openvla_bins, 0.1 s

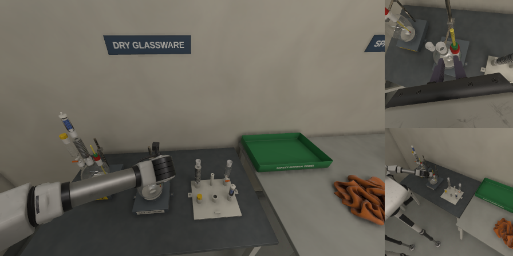R -159 184 603, -33 31 89, 86 -27 42, 23. Base. Camera 742, 0 -83 -56

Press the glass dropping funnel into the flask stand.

147 128 130 119 135 127 101 128 128 128
